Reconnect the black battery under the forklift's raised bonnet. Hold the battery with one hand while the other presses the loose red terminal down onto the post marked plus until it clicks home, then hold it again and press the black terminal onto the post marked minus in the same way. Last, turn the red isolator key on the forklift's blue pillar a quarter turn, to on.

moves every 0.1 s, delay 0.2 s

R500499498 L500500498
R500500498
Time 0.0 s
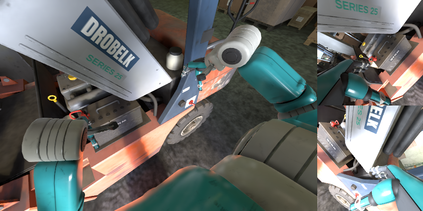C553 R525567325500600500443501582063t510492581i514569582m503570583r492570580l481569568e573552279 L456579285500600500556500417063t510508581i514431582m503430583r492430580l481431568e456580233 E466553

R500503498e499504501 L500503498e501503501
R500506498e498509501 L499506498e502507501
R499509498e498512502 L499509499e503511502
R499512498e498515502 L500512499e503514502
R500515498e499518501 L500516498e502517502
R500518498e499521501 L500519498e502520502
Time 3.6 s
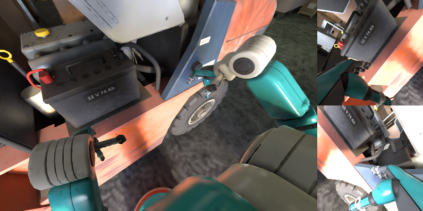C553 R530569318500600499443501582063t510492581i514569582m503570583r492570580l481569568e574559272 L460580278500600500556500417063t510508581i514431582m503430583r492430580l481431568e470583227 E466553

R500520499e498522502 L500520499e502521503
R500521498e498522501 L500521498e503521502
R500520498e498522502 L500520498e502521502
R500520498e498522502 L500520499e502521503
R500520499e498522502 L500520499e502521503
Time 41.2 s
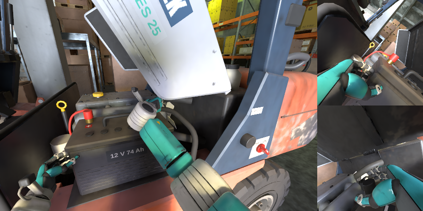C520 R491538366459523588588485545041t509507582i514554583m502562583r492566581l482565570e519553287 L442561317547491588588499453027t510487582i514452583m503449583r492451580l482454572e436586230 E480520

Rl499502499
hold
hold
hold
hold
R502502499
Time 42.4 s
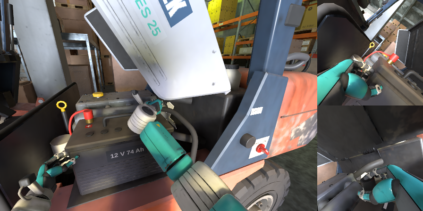C520 R491541366459522588588484545029t509514583i515541583m502563583r492570581l481568568e519555287 L442561317547491588588499453027t510487582i514451583m503449583r492451580l482454572e436586230 E480520

R502509499i498493498
R503511500i497491498
R503512501i497488498
R504512501i497486496
Ri497482494
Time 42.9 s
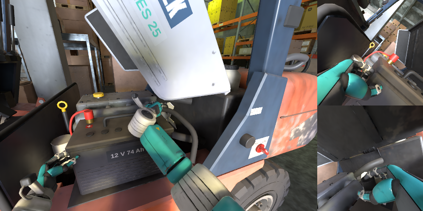C520 R491542367458521589588484545029t509514583i515542583m502563583r492570581l481568568e519556288 L442561318547490588588499453027t510486582i514451583m503448583r492450580l482454572e437586231 E480520

hold
R502510501
hold
hold
hold
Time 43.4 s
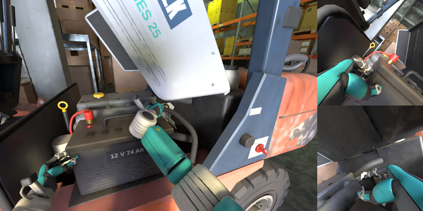C520 R491543367459520589588483545030t509514583i516545585m502563583r492570581l481568568e519557288 L442561318546491588588499453027t510486582i514451583m503448582r492450580l482454572e437586232 E480520

hold
hold
hold
Lt501493499i501505499r500501500
hold
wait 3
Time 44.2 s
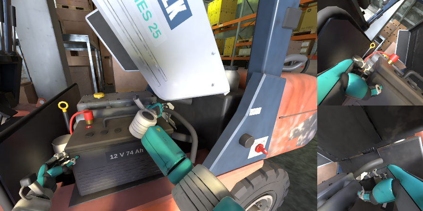C520 R491543367459520589588483545029t509514583i515543585m502563583r492570581l481568568e520557289 L442561318546491588589499454027t510486582i514451583m503448582r492450580l482454572e437586232 E480520

hold
hold
hold
Ri498484494
hold
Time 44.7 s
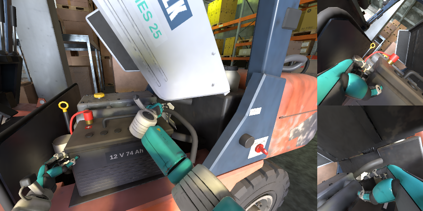C520 R491543367459520589588483545029t509514583i515541584m502563583r492570581l481568568e520557289 L442561318546491588589499454028t510487582i514451583m503448582r492450580l482454572e437586232 E480520

hold
hold
hold
hold
hold
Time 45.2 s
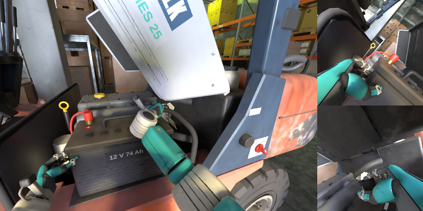C520 R492543368459520589588483544028t509514583i515540584m502563583r492570581l481568568e520557290 L442561318546491588589499454028t510487582i515451583m503448582r492449580l482454572e437586232 E480520

hold
hold
hold
hold
hold
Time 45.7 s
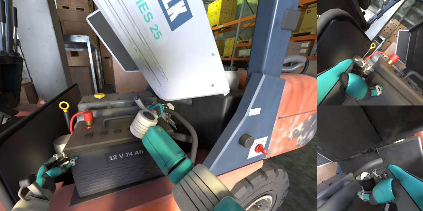C520 R492543368459520589588483544028t509514583i514539584m502563583r492570581l481568568e520557290 L441561318546491588589499454029t510488582i515451583m503448582r492449580l482454572e437586233 E480520

hold
L507500510
hold
hold
hold
